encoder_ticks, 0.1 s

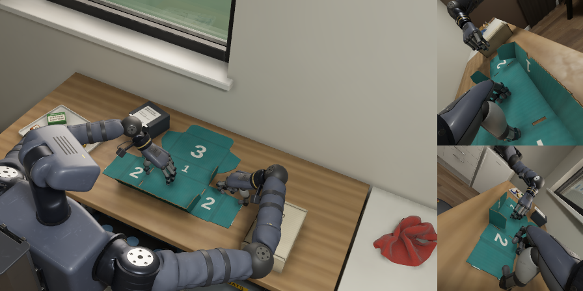R joints 70 41 -66 65 116 -80 -76, 589 -206 850, -1 14 -99, -7 99 14, 34, tips 15 13 110, 15 81 112, 6 43 74, -10 41 66, -21 39 60. L joints 61 33 -66 84 89 -64 -42, 560 80 796, 2 -1 -100, -14 99 -1, 74, tips 8 -2 124, 19 -91 125, 3 -91 125, -12 -84 122, -28 -87 110. Torso joints 601. Base. Camera -410 -649 2160, 64 33 -70, 52 -85 8
2842,2514,1294,2790,3363,1136,1181,34,15,13,110,15,81,112,6,43,74,-10,41,66,-21,39,60,2746,2429,1301,3006,3063,1314,1566,74,8,-2,124,19,-91,125,3,-91,125,-12,-84,122,-28,-87,110,601,0,0,2048

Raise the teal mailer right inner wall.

2818,2489,1298,2709,3354,1128,1112,28,16,18,107,16,77,109,6,43,75,-10,41,66,-21,39,60,2738,2423,1287,2993,3055,1309,1566,59,15,-5,125,21,-88,126,4,-90,125,-12,-84,122,-28,-87,110,600,0,0,2048
